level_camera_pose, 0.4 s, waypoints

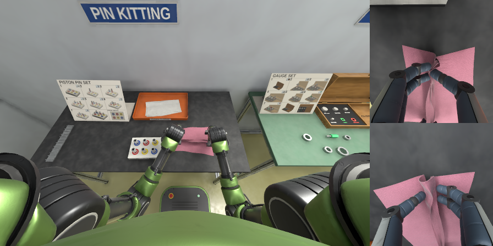R 165 768 346, 0 100 0, -11 0 -99, 21, tips 0 -20 145, 12 19 146, -12 19 146. L -42 758 350, 0 100 -1, 8 1 100, 0, tips 0 6 141, 12 -8 144, -12 -8 144. Base. Head 0 57. Camera 1655, 0 84 54, 100 0 0
R541692336500600500489500401021t500500500i500500500m500500500 L489689338500600499508501600000t500500500i500500500m500500500 B500500500 E500500

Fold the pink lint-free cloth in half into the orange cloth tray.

R541691337500600500489500401047t500484501i500515500m500515501 L489690338t500485492i500513494m500513494
